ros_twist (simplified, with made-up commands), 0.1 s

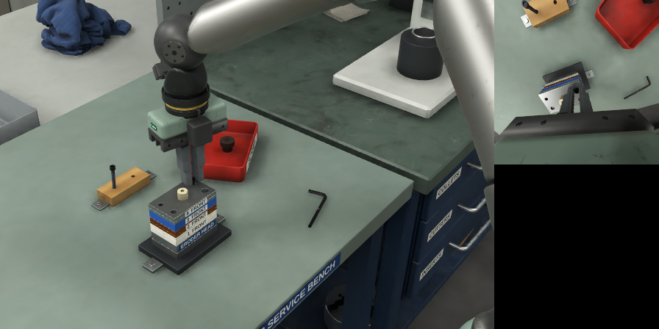R 588 -25 111, -3 1 -100, -27 -96 0, 10. Camera -35 583 741, 53 -63 -58, -77 -64 0

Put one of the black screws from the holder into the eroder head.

twist: {linear: {x: -0.003, y: -0.002, z: -0.003}, angular: {x: 0.02, y: -0.05, z: 0.01}}
gripper: {position: 0.009}
